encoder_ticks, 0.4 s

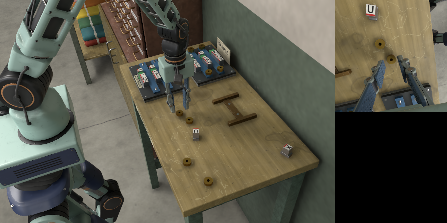R joints 19 34 32 122 -31 33 -54, 428 58 909, -1 1 -100, -100 1 1, 35. Torso joints 408. Base. Camera 182 -706 1622, 19 71 -68, 94 -34 -9
2268,2430,2413,3436,1690,2427,1438,35,408,0,0,2048

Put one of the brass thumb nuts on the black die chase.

2252,2463,2392,3437,1649,2398,1425,35,408,0,0,2048
